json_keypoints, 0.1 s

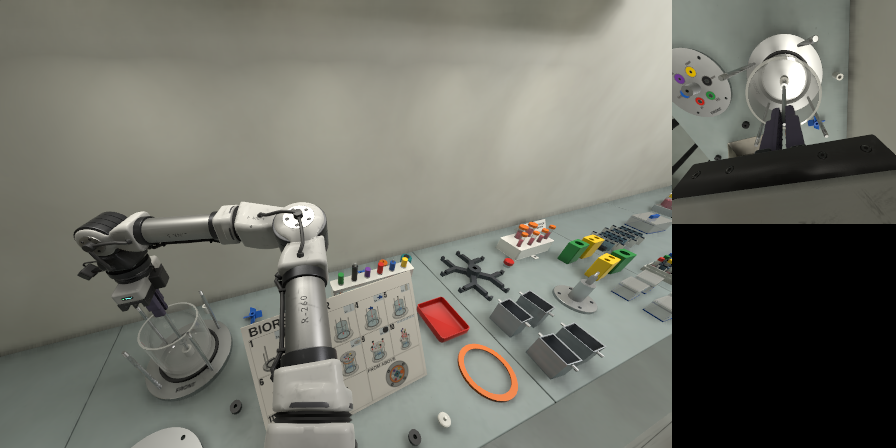R 710 253 225, -1 0 -100, 100 -3 -1, 6. Base. Camera 253 -30 695, 78 -28 -56, -34 -94 0
{"arm": {"points": [710.9, 252.4, 345.3, 696.4, 253.1, 225.5, 722.9, 252.3, 225.2]}, "base": [0.0, 0.0, 0.000]}

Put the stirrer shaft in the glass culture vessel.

{"arm": {"points": [711.1, 254.9, 340.6, 699.8, 255.5, 220.7, 720.2, 254.9, 220.5]}, "base": [0.0, 0.1, 0.000]}
